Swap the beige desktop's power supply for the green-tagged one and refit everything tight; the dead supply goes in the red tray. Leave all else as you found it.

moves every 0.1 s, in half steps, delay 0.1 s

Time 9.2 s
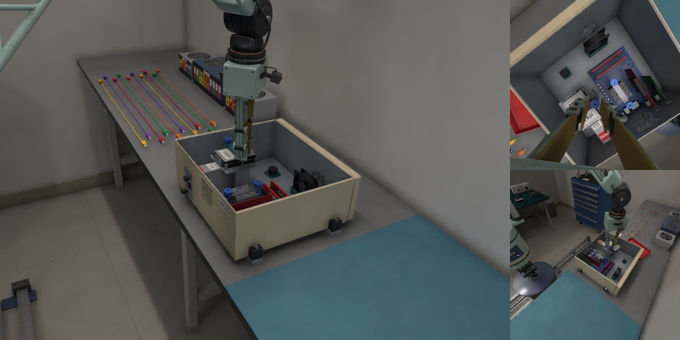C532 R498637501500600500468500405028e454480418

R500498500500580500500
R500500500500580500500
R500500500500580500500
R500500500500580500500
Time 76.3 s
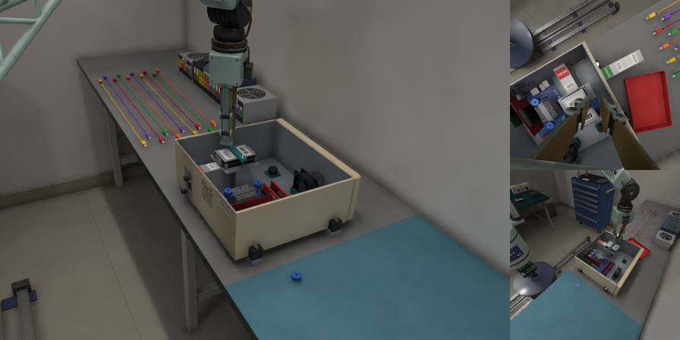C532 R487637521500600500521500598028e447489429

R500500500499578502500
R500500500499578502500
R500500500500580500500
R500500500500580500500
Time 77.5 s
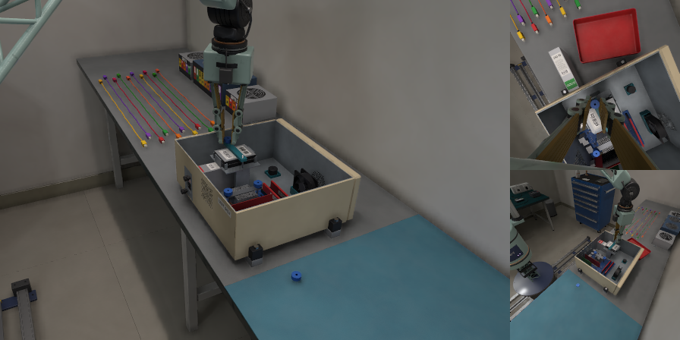C532 R487637521500600500600500497022e447489429

R500500500500418500491
R500500500500418500500
R500500500500420500500
R500500500501420498500
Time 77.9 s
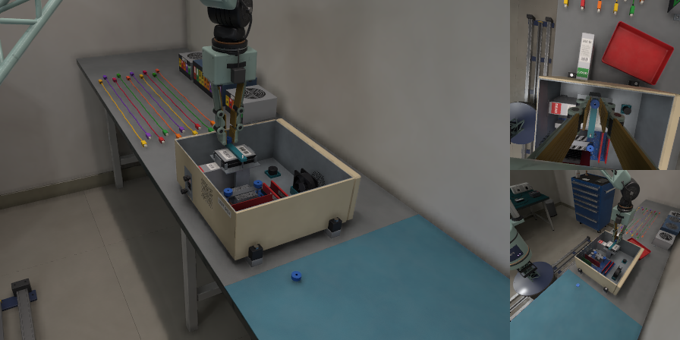C532 R487637521500600500583500555022e447489429

R500500500501420498500
R500500500500420500500
R500500500500420500500
R500500500500420500500
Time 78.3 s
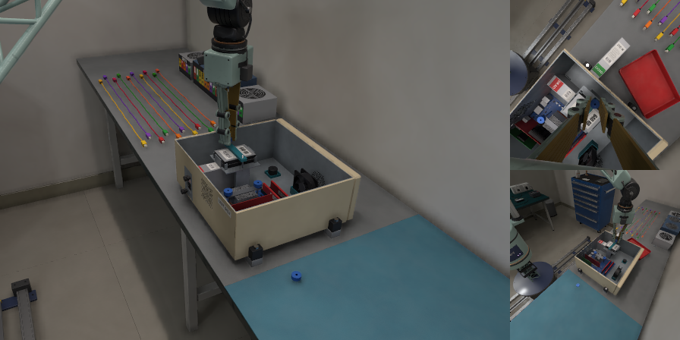C532 R487637521500600500538500593022e447489429

R500500500500420500500
R500500500500420500500
R500500500501420498500
R500500500503420499500
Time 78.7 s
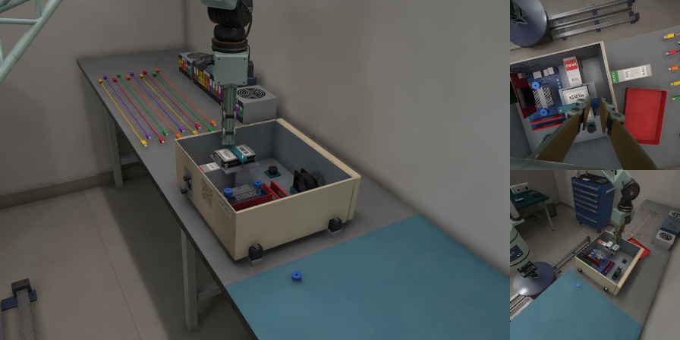C532 R487637521500600500478500598022e447489429

R500500500502420501500
R500500500500420500500
R500500500500420500500
R500500500500420500500
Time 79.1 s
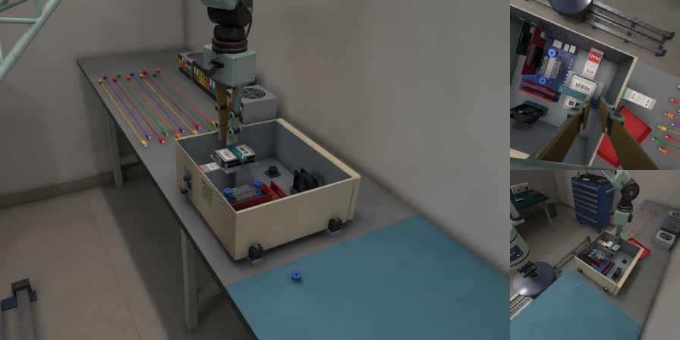C532 R487637521500600501426499568022e447489429

R500500500500420500500
R500500500501420498500
R500500500501420498500
R500500500500420500500
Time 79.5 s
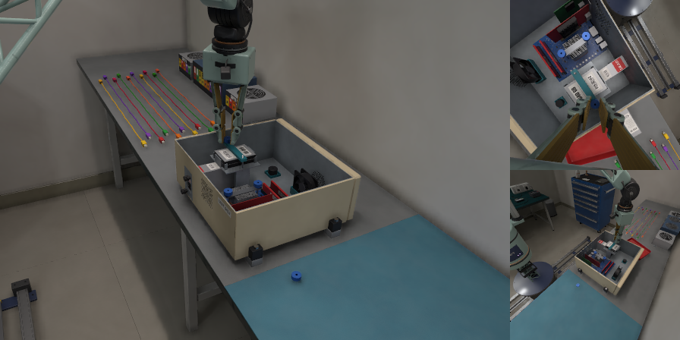C532 R487637521500600501401500514022e447489429

R500500500500420500500
R500500500501420498500
R500500500501420498500
R500500500501420498500
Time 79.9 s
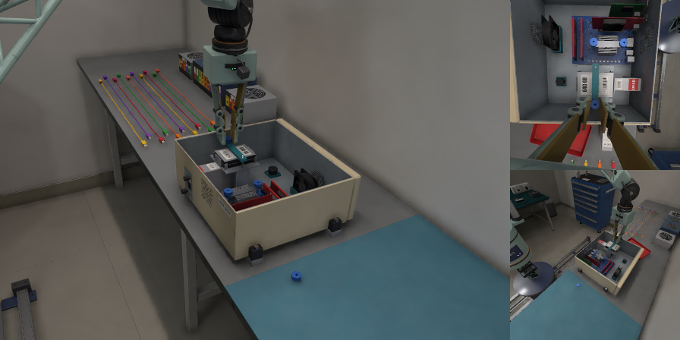C532 R487637521499600501411500455022e447489429

R500500500501420498500
R500500500501420498500
R500500500501420498500
R500500500501420498500
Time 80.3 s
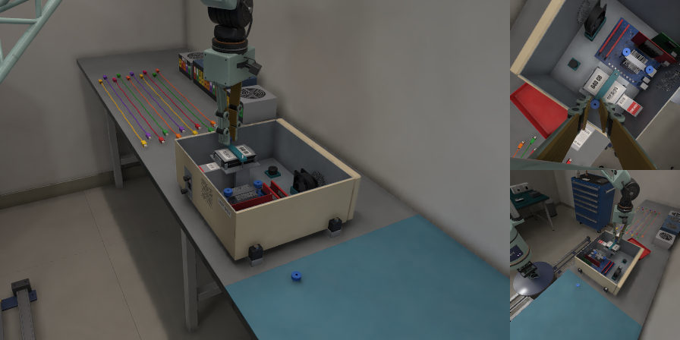C532 R487637521500600500452500412022e447489429

R500500500501420498500
R500498500500420500500
R500498500500420500500
R500496500500420500500
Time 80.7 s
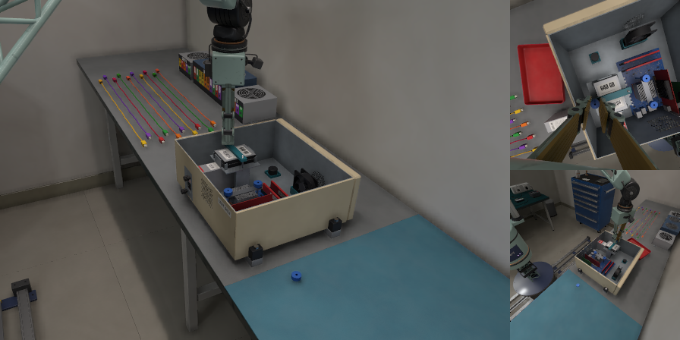C532 R487637521500600500511500401022e447489429

R500494500500420500500
R500492500500420500500
R500492500500420500500
R500490500500442500500
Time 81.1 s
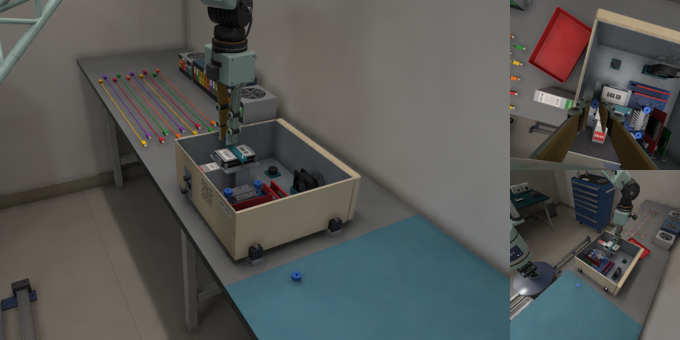C532 R487637521500600500565500424022e447489429

R500490500501474498500
hold
hold
R500500500500500500500
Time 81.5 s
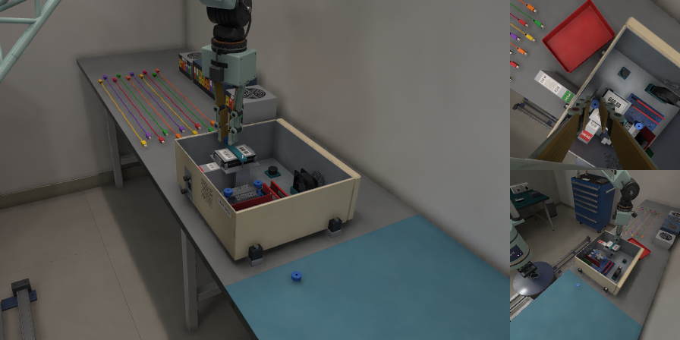C532 R487637521500600500583500444022e447489429

hold
hold
hold
R500496500500534500510
R500494500499568502506
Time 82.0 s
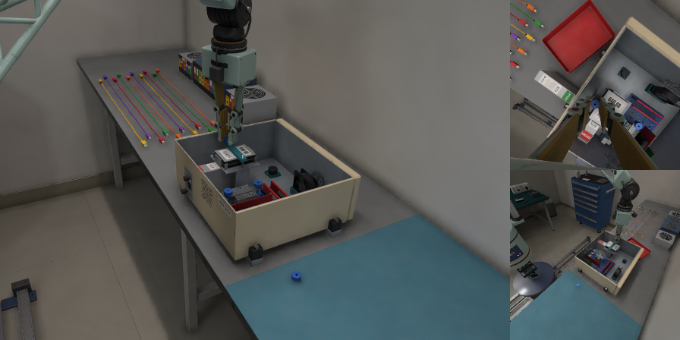C532 R487637521500600500583500445022e447489429

R500492500502580501500
R501494498500580500500
R499500497500580500500
R500504500499580502500
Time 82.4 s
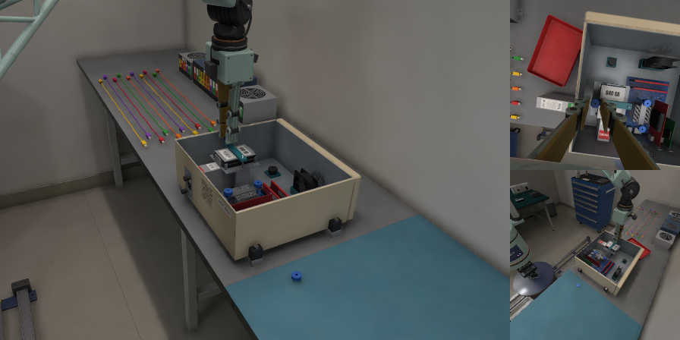C532 R487636521500600501542501409028e447488429

R500500500500582500500
R502500501500580500500
R498502499500580500500
R500500500500580500500
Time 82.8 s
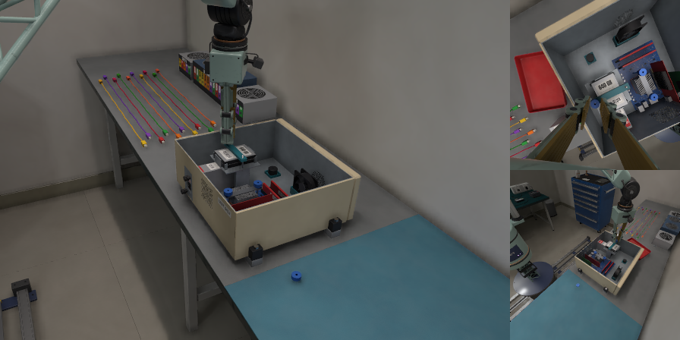C532 R487636521500600501483501401028e447489429

R500500500500580500500
R500500500499580502500
R500502500499580502500
R500502500500580500500
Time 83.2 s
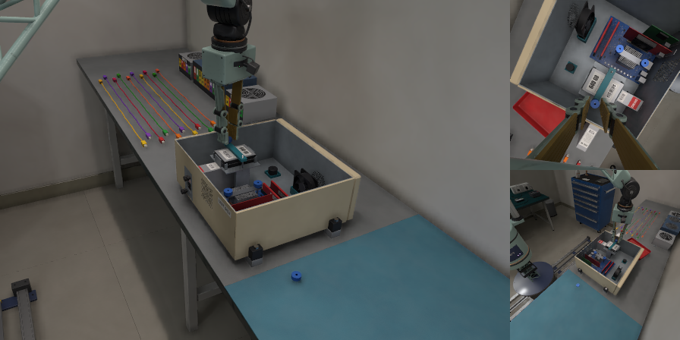C532 R487636521500600501430500429028e447489429

R500500500500580500500
R500498500500580500500
R500502500500580500500
R498502499500580500500
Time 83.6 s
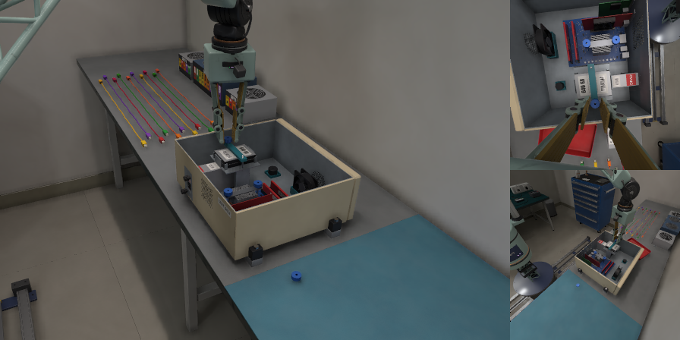C532 R487636521500600501402500482028e447489429

R500500500500580500500
R500500500499580502500
R500500500499580502500
R500502500500580500500
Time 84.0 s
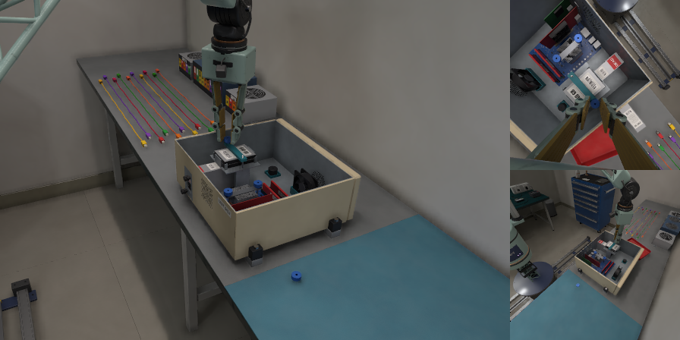C532 R487636521500600500409500541028e447489429

R500500500500580500500
R500500500500580500500
R502500501500580500500
R500500500500580500500
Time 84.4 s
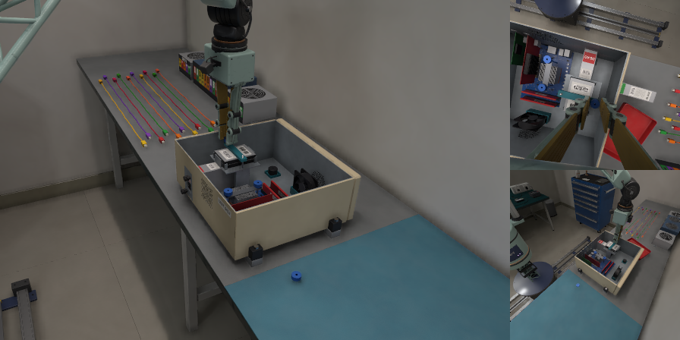C532 R487637521500600500448500586028e447489429

R500500500500580500500
R500500500500580500500
R500500500500580500500
R500500500502580501500
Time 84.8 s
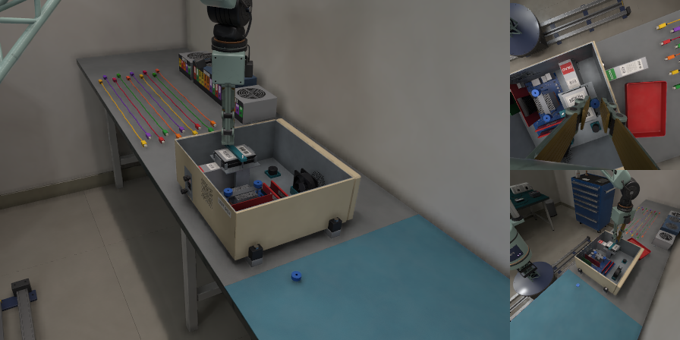C532 R487637521500600500506500600028e447489429

R500502500502580501500
R500500500499580502500
R500500500499580502500
R500500500500580500500
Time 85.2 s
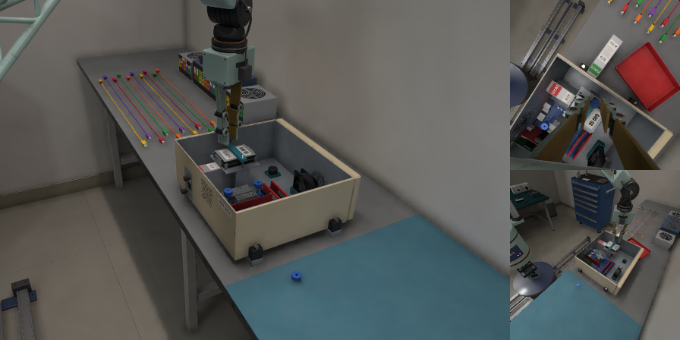C532 R487637521500600501562500578028e447489429

R500500500500580500500
R500502500500580500500
R500502500500578500500
R498500499500580500500
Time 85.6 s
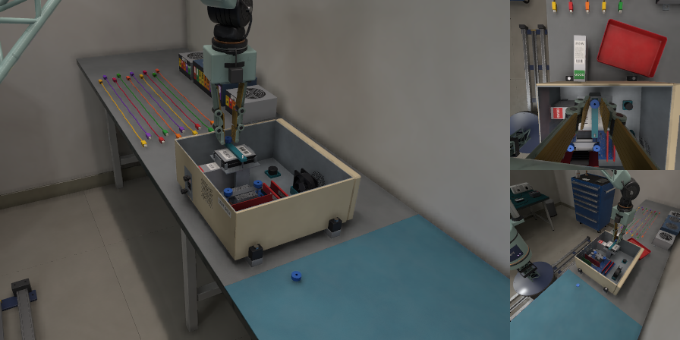C532 R487637521500600501596500529028e447489429

R500500500500576500489
R500500500500526500500
R500500500500462500500
R500500500500426500500
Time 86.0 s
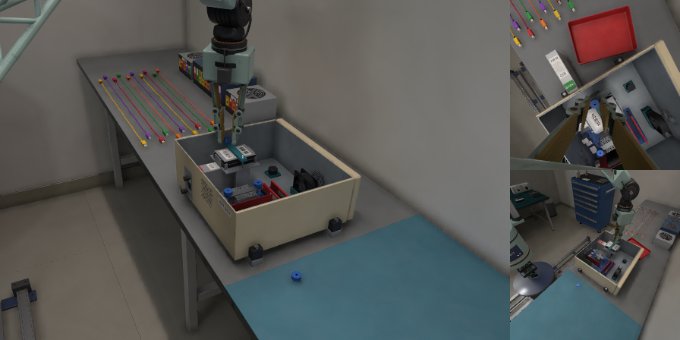C532 R487637521500600501599500485022e447489429

R500500500500418500491
R500500500500418500500
R500500500500420500500
R500500500500420500500
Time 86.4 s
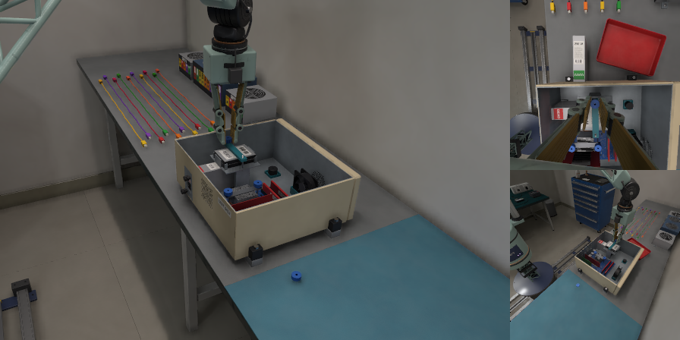C532 R487637521500600501591500541021e447489429

R500500500500420500500
R500500500501420498500
R500500500501420498500
R500500500501420498500
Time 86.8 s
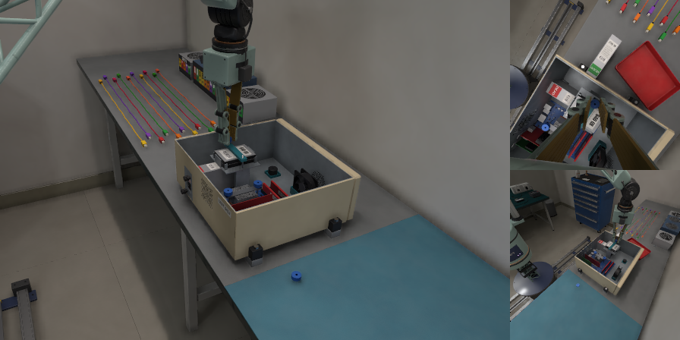C532 R487637521500600500551500586021e447489429

R500500500500420500500
R500500500500420500500
R500500500500420500500
R500500500501418498500
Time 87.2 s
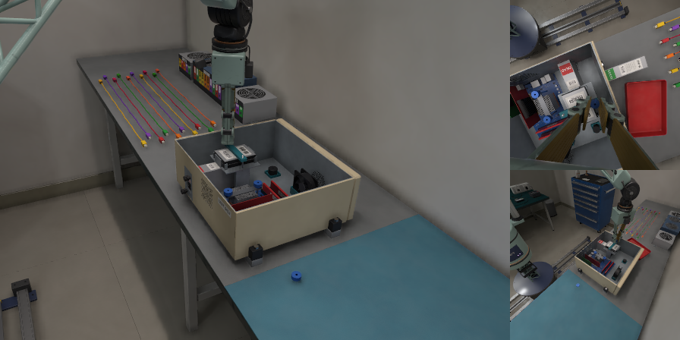C532 R487637521500600500494500600021e447489429

R500500500501420498500
R500500500500420500500
R500500500500420500500
R500500500500420500500
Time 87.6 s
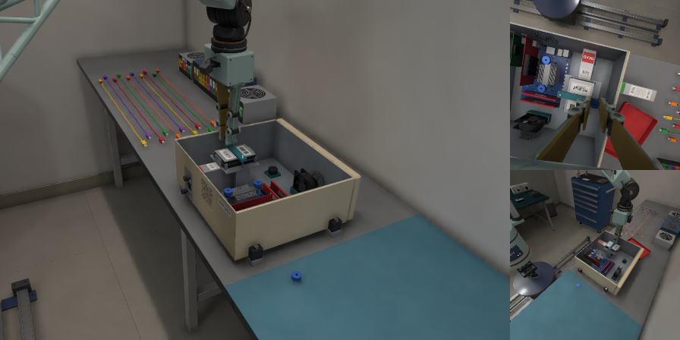C532 R487637521500600501437499578021e447489429

R500500500501420498500
R500500500500420500500
R500500500500420500500
R500500500500420500500
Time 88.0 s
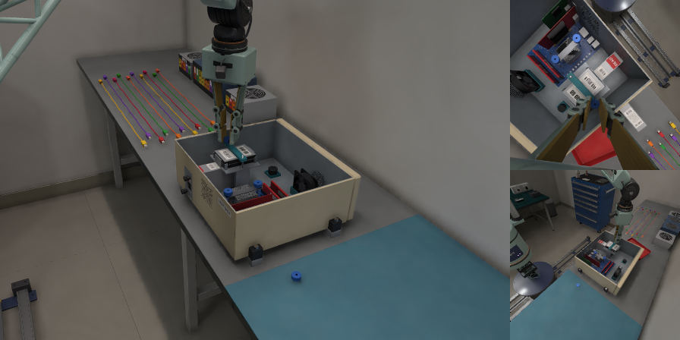C532 R487637521500600501404499529021e447489429

R500500500501420498500
R500500500501420498500
R500500500501420498500
R500500500500420500500
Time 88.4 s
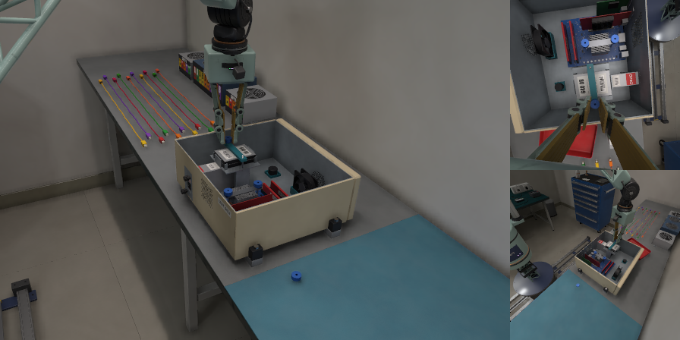C532 R487637521500600501408500462021e447489429

R500500500500420500500
R500500500501420498500
R500500500501420498500
R500500500501420498500
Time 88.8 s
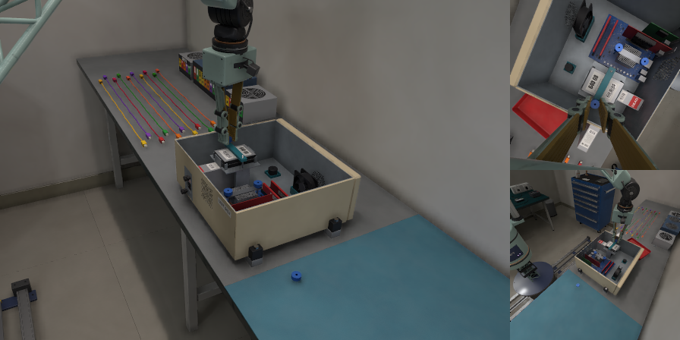C532 R487637521499600501439500420021e447489429

R500500500500420500500
R500500500500420500500
R500500500501420498500
R500498500501420498500
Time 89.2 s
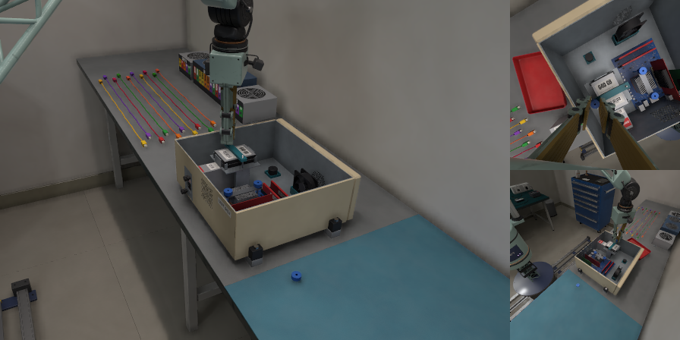C532 R487637521499600500496500400021e447489429

R500496500500420500500
R500494500500420500500
R500494500500420500500
R500492500501420498500
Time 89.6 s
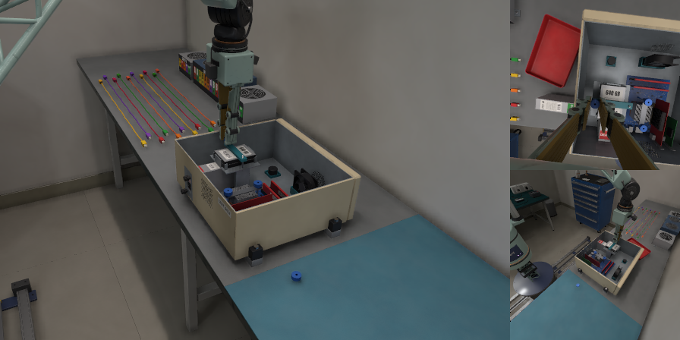C532 R487637521500600500553500415021e447489429

R500492500500442500500
R500492500500474500500
hold
hold
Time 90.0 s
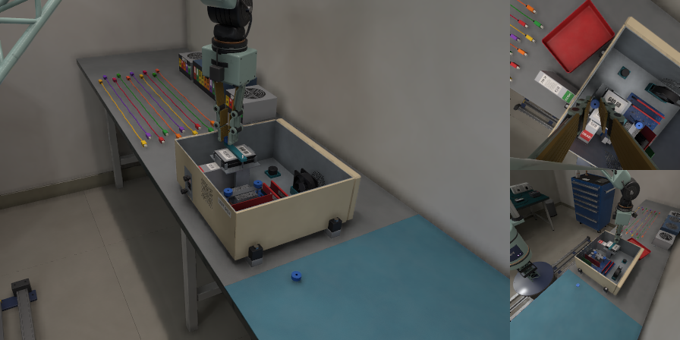C532 R487637521500600500583500444021e447489429

R500500500500500500500
hold
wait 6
R500498500500534500510
R500494500500568500507
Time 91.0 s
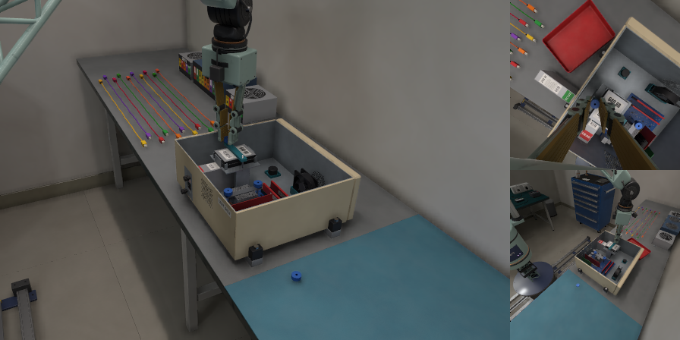C532 R487637521500600500583500445021e447489429

R500492500500580500500
R500496500500580500500
R500500500500580500500
R500502500500580500500
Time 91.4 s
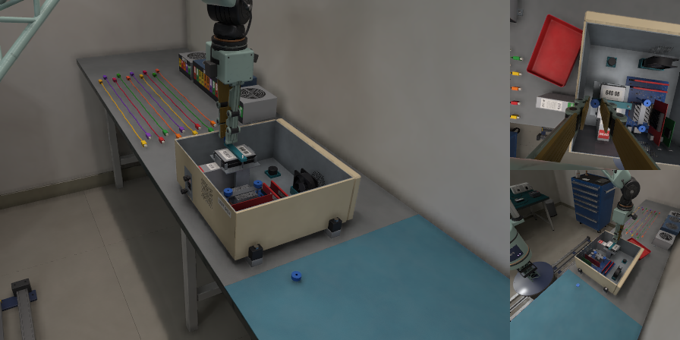C532 R487636521500600500542500409029e447489429

R500500500500580500500
R500502500500580500500
R500500500500580500500
R500500500500580500500
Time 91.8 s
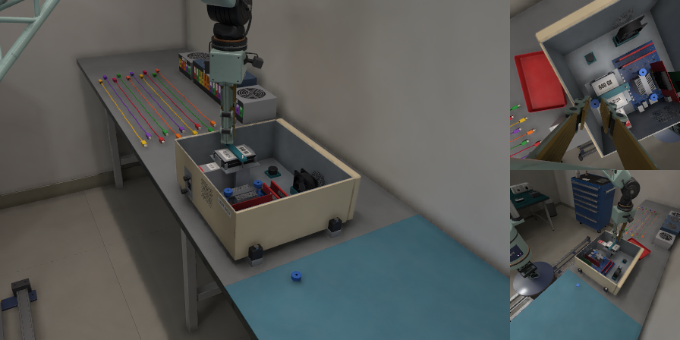C532 R487636521500600500483500401029e447489429

R500500500502580501500
R500500500502580501500
R501500498499580502500
R500502500499580502500
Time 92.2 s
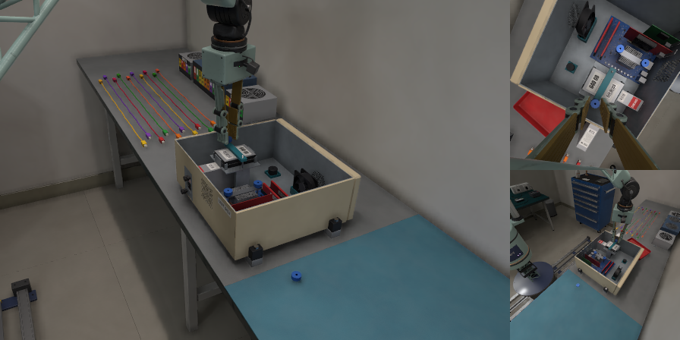C532 R487636521500600501430501429029e447488428

R500502500500580500500
R498500499500580500500
R500500500500580500500
R500500500499580502500
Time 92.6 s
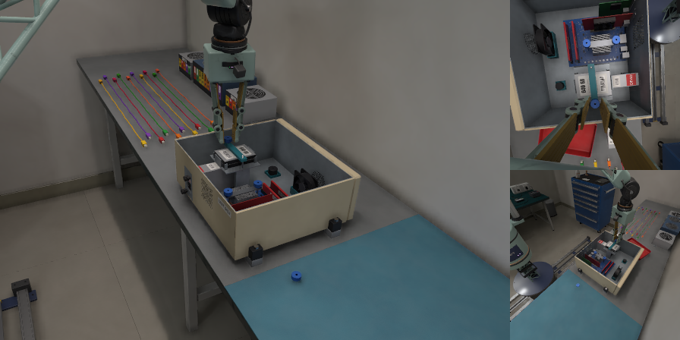C532 R487636521500600501402500481029e447488429

R500500500499580502500
R500500500500580500500
R500502500500580500500
R500500500500580500500
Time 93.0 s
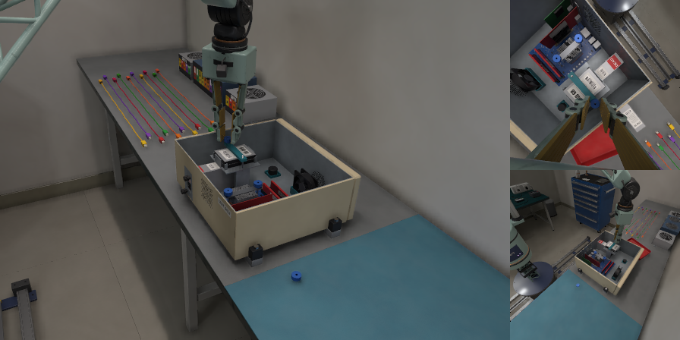C532 R487636521500600501409500541029e447489429

R500500500500580500500
R500500500500580500500
R500502500499580502500
R500502500499580502500
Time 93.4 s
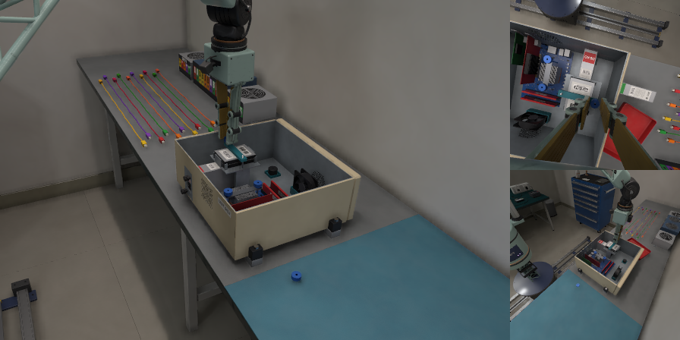C532 R487636521500600501448500586029e447489429

R500500500500580500500
R500500500500580500500
R500500500500580500500
R500500500500580500500
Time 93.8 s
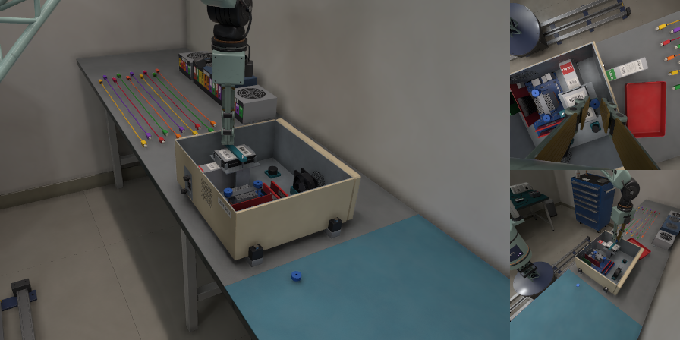C532 R487636521500600500506500600029e447489429

R500500500500580500500
R500500500500580500500
R500502500500580500500
R500500500500580500500
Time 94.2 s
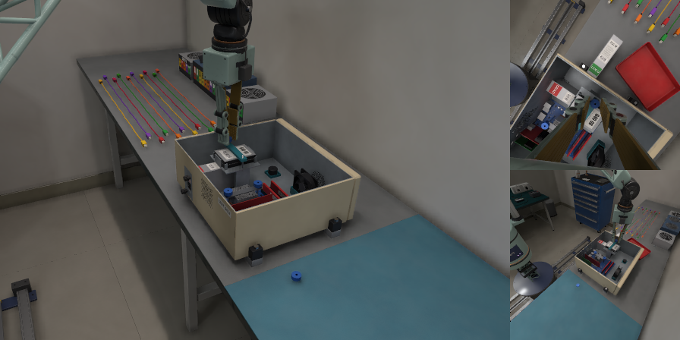C532 R487637521500600500562500579029e447489429

R500500500500580500500
R500500500500580500500
R500500500502580501500
R500502500502578501500
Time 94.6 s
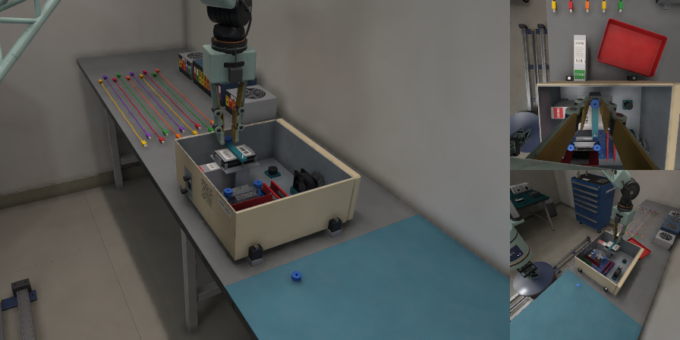C532 R487637521500600500596500529029e447489429

R500500500499574502488
R500500500500526500500
R500500500500462500500
R498500499500426500500
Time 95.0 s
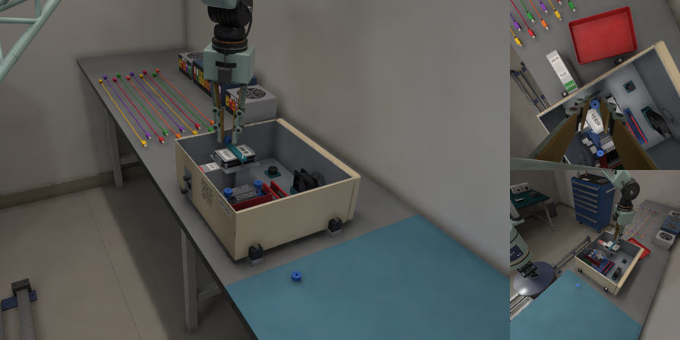C532 R487637521500600501599500485024e447489429

R500500500500418500500
R500498500500418500500
R500500500500420500492
R500498500501420498500
